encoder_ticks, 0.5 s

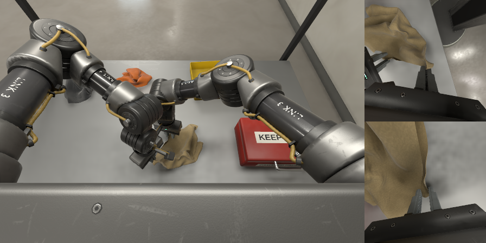R joints 72 -15 -118 65 -65 -6 11, 437 56 14, -1 -5 -100, 30 95 -5, 18. L joints 83 7 -120 131 -70 -26 86, 297 115 107, 0 0 -100, -82 57 0, 2. Torso joints 847. Base. Head 0 61. Camera 115 0 725, 48 0 -87, 0 -100 0
2869,1872,708,2788,1305,1980,2171,18,2991,2132,680,3539,1250,1758,3028,2,847,0,0,2048,2049,2742

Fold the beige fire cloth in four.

2869,1887,709,2811,1306,1971,2177,6,2991,2133,680,3539,1251,1759,3027,0,847,0,0,2048,2048,2742
